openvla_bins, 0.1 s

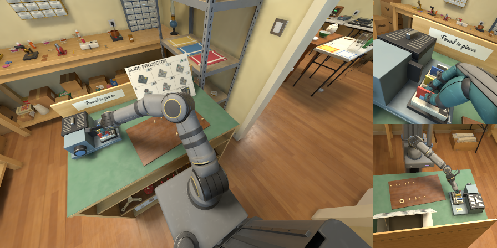R -446 47 667, -42 72 55, -46 -69 56, 0, tips 13 32 104, 20 44 106, 6 45 105. Base. Camera 640, 0 -62 -79

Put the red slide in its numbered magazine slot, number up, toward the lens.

128 129 128 128 128 128 2 128 128 128 128 128 128 128 128 128 128 128 128
